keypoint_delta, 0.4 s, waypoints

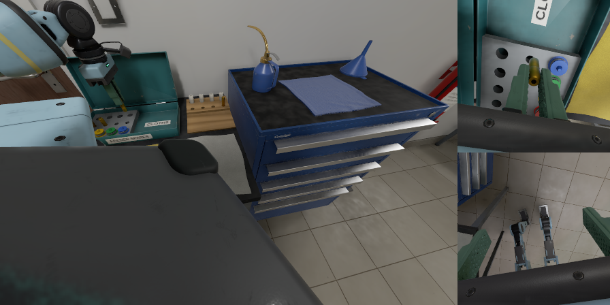R 368 49 40, 1 100 1, 58 0 -81, 110. L -377 274 481, 1 100 1, 19 1 -98, 13. Base. Head 54 49. Camera 395, 0 75 66, 100 0 0

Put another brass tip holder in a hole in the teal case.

R500500500 L447501491498500505499500496 B500500500
